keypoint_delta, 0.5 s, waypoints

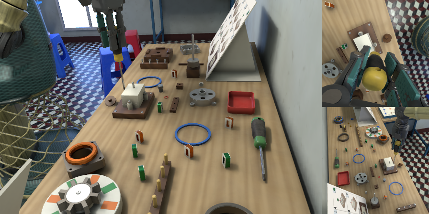R -152 210 745, 1 100 0, -64 0 76, 31. Camera 423, -4 51 86, 100 8 0

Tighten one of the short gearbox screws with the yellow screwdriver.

R505499497506501534490500470
